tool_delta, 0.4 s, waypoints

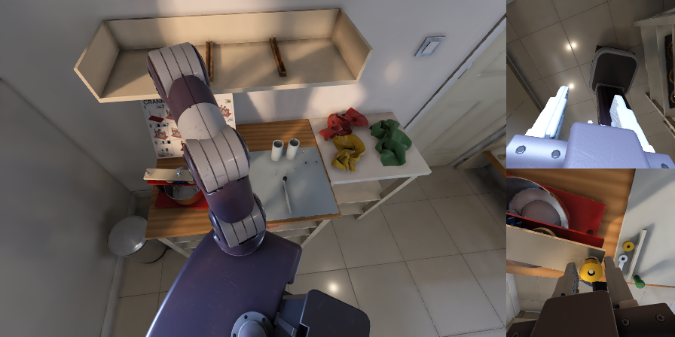R -173 703 418, 0 100 0, 91 0 41, 38. L -393 606 -171, 0 100 0, 40 0 92, 60. Base. Head -67 58. Camera 899, 0 85 53, 100 0 0

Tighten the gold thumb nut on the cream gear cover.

R501500501499500398500 B500500500 E501500
